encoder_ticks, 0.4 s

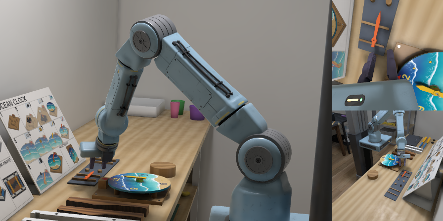R joints 14 44 -20 108 125 -6 96, 544 -327 67, 25 -47 -84, -90 -44 -2, 27. Torso joints 507. Base. Camera 118 1311 534, 14 -98 -17, -99 -15 5
2206,2552,1816,3276,3467,1978,3138,27,507,0,0,2048

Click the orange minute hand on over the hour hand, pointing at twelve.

2094,2642,1722,3172,3612,1813,3318,27,507,0,0,2048
